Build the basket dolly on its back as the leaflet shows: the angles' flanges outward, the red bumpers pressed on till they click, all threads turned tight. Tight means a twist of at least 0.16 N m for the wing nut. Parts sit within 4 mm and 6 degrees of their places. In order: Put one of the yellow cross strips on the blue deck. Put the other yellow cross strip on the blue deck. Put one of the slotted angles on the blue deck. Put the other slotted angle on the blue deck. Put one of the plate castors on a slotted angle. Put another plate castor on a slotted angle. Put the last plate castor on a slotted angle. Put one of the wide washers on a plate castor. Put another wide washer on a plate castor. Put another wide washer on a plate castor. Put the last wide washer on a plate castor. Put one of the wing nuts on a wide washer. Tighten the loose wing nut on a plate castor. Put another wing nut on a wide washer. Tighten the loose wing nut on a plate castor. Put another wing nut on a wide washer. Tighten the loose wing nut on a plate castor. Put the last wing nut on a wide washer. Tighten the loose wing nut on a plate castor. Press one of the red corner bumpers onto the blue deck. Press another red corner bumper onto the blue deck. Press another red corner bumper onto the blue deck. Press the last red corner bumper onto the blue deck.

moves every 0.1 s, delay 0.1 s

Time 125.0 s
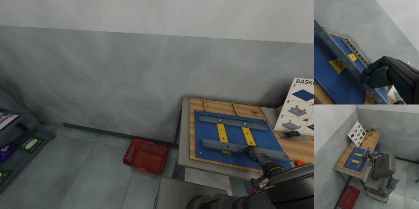C545 R602639306507590542509457590000t513538604i520546605m505545606e549549252 E511545

R501503500
R501503500
R500503500
R500503500
R500503500
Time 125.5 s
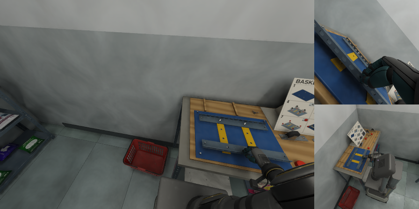C545 R602641306508590543509457590000t513538604i520546605m505545606e551549252 E511545

hold
hold
hold
hold
hold
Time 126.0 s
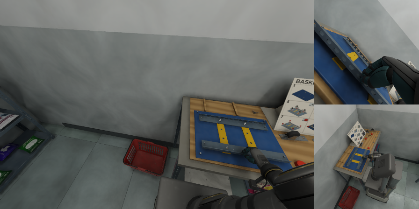C545 R602643306507590543509457590000t513538604i520546605m505545606e553550252 E511545

R500499501
R500499501500499500500
hold
hold
hold
R500500500500500500500
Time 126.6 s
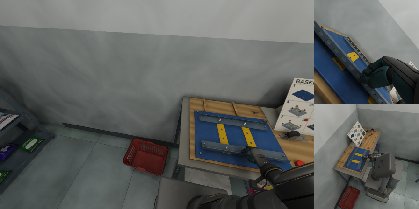C545 R602643306507590542508457590000t513538604i520546605m505545606e553550253 E511545

R500503500499501500500
R500505500
R500505500498500500500t505542466i493471480m496472474
R500504500
R500502500499500500500
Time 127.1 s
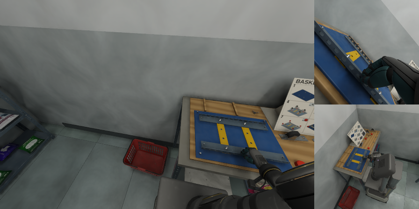C545 R602645306507591540508459591000t513537604i520546605m505545605e554550253 E511545

hold
hold
hold
R500500501500500500500t501525487i496484492m498483489
Rt499500500i500499500m500499500
Rt500499500i499501500m500501500
